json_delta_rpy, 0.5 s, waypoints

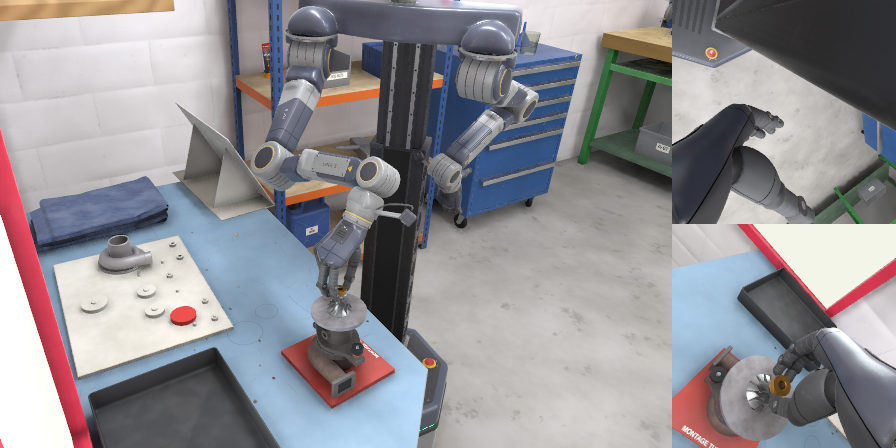R 530 22 205, 0 0 -100, 90 -44 0, 21, tips 13 28 125, 24 64 125, 6 63 125, -10 43 56, -22 42 51. L -147 185 149, -91 39 -14, -2 29 96, 96, tips 15 12 123, 21 -106 124, 4 -106 125, -13 -107 122, -28 -104 102. Base. Camera 1377 268 869, -83 -25 -50, -31 95 3

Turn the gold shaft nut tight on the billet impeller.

{"right": {"position": {"x": -0.5, "y": -0.9, "z": -0.3}, "rotation": {"roll": -0.1, "pitch": 0.1, "yaw": 51.0}, "grip": 0.26, "thumb": {"thumb_x": 1.0, "thumb_y": -2.0, "thumb_z": -1.0}, "index": {"index_x": 0.0, "index_y": 2.7, "index_z": -0.2}, "middle": {"middle_x": 0.0, "middle_y": 2.5, "middle_z": -0.3}, "ring": {"ring_x": -0.1, "ring_y": 0.1, "ring_z": -0.8}, "little": {"little_x": 0.4, "little_y": 0.5, "little_z": 0.0}}, "left": {"position": {"x": 0.3, "y": -0.3, "z": 0.1}, "rotation": {"roll": 0.0, "pitch": 0.1, "yaw": 0.0}}, "base": {"forward": 0.1, "left": 0.0, "turn_left": 0.0}}
